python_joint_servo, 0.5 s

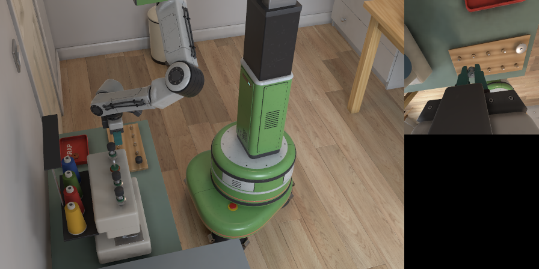R joints -90 64 131 110 -48 -66 -34, 561 114 833, 0 0 -100, -8 -100 0, 17. Torso joints 595. Base. Camera 709 1486 2128, -24 -69 -69, -94 33 0
arm.servo_j([-1.574, 1.123, 2.283, 1.917, -0.846, -1.155, -0.590])
arm.gripper.move(0.017)
torso.move(0.595)
base.move(0.000, 0.000, 0.000)

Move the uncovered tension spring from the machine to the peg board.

arm.servo_j([-1.557, 1.029, 2.334, 1.767, -0.784, -1.072, -0.561])
arm.gripper.move(0.011)
